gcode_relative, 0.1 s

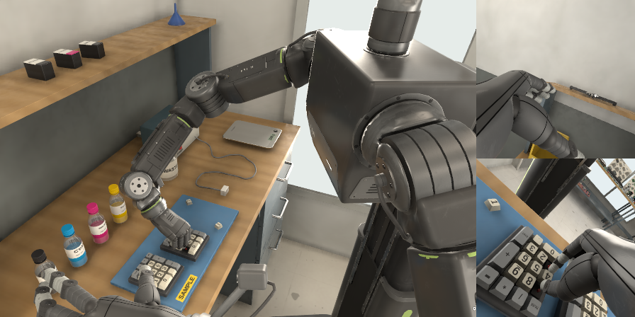R 421 -87 48, 0 0 -100, -90 43 0, 6, tips 13 25 105, 13 50 105, 6 37 59, -8 34 53, -17 33 48. L 446 283 423, 51 -82 -26, -82 -38 -42, 81, tips 13 10 103, 18 -89 104, 3 -89 105, -11 -90 102, -24 -88 86. Base. Camera 323 513 732, -7 -82 -57, -100 6 3

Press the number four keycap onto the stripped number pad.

T1 G91 G1 X-1.0 Y-11.1 Z1.6 A1.5 B-0.9 C-2.5 S9.6
T1 M100 (thumb) 0.0 -2.7 0.1
T1 M100 (index) 0.0 3.0 0.0
T2 G91 G1 X0.0 Y0.3 Z-0.1
